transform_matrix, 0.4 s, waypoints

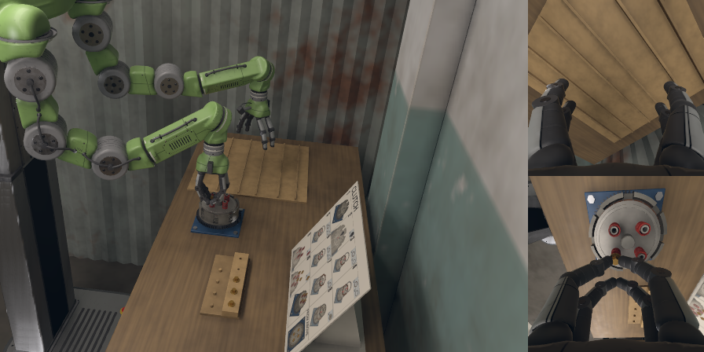R 503 -54 102, 0 -10 -100, 100 -1 0, 6, tips 19 -11 146, 18 11 146, -18 6 146, -18 -5 146. L 593 342 122, 0 0 -100, -71 71 0, 126, tips 18 76 146, 18 -76 146, -18 -71 147, -18 72 147. Base. Camera 716 -1354 975, -4 86 -51, 99 9 8
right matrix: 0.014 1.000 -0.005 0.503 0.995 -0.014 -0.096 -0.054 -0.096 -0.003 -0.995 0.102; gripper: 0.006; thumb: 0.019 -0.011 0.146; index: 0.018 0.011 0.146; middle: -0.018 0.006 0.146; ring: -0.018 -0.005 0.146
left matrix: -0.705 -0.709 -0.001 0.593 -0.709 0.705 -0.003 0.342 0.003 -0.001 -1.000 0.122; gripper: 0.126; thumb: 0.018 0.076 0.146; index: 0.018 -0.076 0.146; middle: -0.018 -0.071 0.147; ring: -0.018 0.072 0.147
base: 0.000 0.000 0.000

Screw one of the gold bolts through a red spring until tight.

right matrix: -0.348 0.937 0.029 0.509 0.933 0.349 -0.091 -0.053 -0.096 -0.004 -0.995 0.103; gripper: 0.009; thumb: 0.019 -0.013 0.146; index: 0.018 0.013 0.146; middle: -0.018 0.007 0.146; ring: -0.018 -0.008 0.146
left matrix: -0.705 -0.709 -0.001 0.593 -0.709 0.705 -0.002 0.342 0.003 0.000 -1.000 0.122
